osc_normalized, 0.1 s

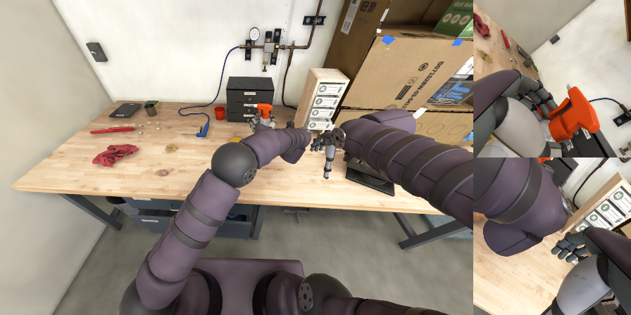R 448 -293 252, 0 0 -100, 100 0 0, 114, tips 15 -24 137, 21 109 141, 4 109 141, -13 110 136, -28 111 118. L 731 -117 260, 100 -10 0, -10 -100 0, 45, tips 16 -14 140, 20 -75 140, 4 -73 140, -12 -70 136, -28 -73 121. Camera 53 0 677, 69 2 -72, 2 -100 0

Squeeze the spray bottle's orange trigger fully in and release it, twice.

[0.000, 0.000, 0.000, 0.000, 0.000, 0.000, -1.00, 0.000, 0.000, 0.000, 0.000, 0.000, 0.000, 0.000, 0.000, 0.000, 0.000, 0.000, 0.000, 0.000, 0.000, 0.000, 0.000, 0.000, 0.000, 0.000, 0.000, 0.000, 0.48, 0.000, 0.000, 0.000, 0.000, 0.000, 0.000, 0.000, 0.000, 0.000, 0.000, 0.000, 0.000, 0.000, 0.000, 0.000]
